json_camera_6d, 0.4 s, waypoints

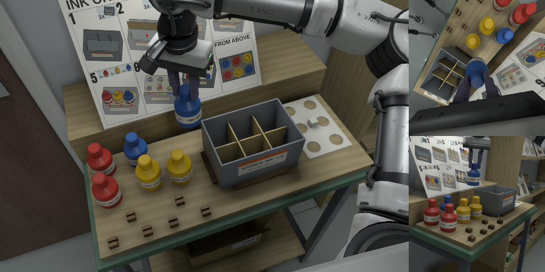R -39 -91 673, 4 61 79, -93 -26 25, 29. Camera 716, -5 -61 -79
{"arm": {"position": [-0.039, -0.091, 0.673], "rotation": [-0.354, 0.753, -0.555, -0.934, -0.258, 0.246], "gripper": 0.029}}

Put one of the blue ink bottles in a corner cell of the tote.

{"arm": {"position": [0.028, -0.087, 0.670], "rotation": [-0.354, 0.753, -0.556, -0.934, -0.257, 0.246], "gripper": 0.000}}
